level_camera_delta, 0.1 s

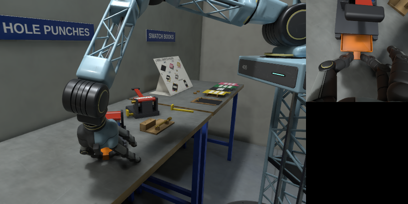R -160 349 629, -2 83 56, 99 -5 11, 15, tips 0 -20 175, 30 95 176, 0 18 177, -30 103 173. Base. Camera 378, 0 26 96, 100 1 0

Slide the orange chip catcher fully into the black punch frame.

R497501522500500500485t500524489i500500500m500462480r500505497 B500500500
